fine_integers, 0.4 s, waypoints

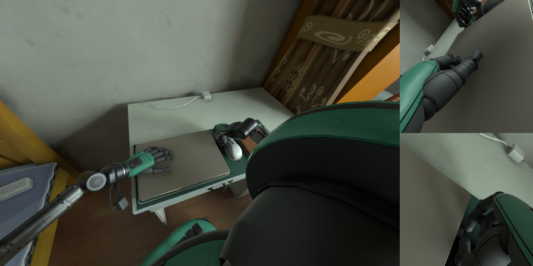R 354 -416 753, 1 4 -100, 94 -35 0, 3, tips 18 33 107, 19 57 107, 6 45 63, -10 43 56, -22 42 51. L 402 -112 744, 6 -37 -93, -8 93 -37, 25, tips 69 -88 87, 31 -123 114, 5 -132 120, -20 -123 116, -44 -104 100. Base. Head -40 42. Camera 125 -52 1269, 46 -47 -75, -63 -77 10
35353,-41615,75272,-25586,-17724,-547,305,1760,3302,10700,1918,5749,10736,647,4466,6282,-1018,4282,5569,-2181,4152,5128,40179,-11232,74359,-1377,30433,-5827,2473,6883,-8767,8663,3087,-12266,11435,540,-13214,11971,-1998,-12331,11573,-4428,-10427,9958,0,0,0,-6942,7372

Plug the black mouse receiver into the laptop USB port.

35621,-41450,75140,-25585,-17704,-542,35,1839,3947,10433,2029,5004,10298,648,4469,6274,-1052,4232,5591,-2142,4149,5140,39884,-10734,71982,-1305,30998,-4298,980,6866,-8812,8679,3070,-11754,11682,547,-9876,13145,-2004,-11923,11661,-4462,-10402,10009,0,4,2,-6940,7372
